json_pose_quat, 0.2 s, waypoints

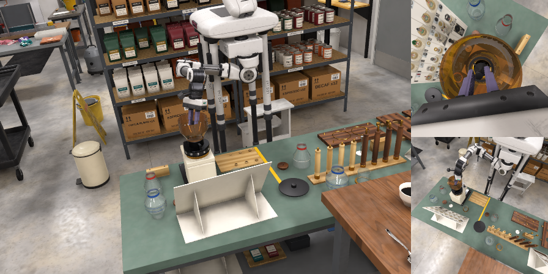R 604 -401 345, 21 -25 -94, -77 -64 0, 23. Base. Camera 2148 -609 1117, -87 14 -48, 23 97 -12
{"arm": {"position": [0.604, -0.401, 0.345], "rotation": [0.072, 0.893, -0.417, 0.152], "gripper": 0.023}, "base": [0.000, 0.000, 0.000]}

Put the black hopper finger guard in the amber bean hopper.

{"arm": {"position": [0.605, -0.401, 0.344], "rotation": [0.071, 0.894, -0.416, 0.153], "gripper": 0.026}}
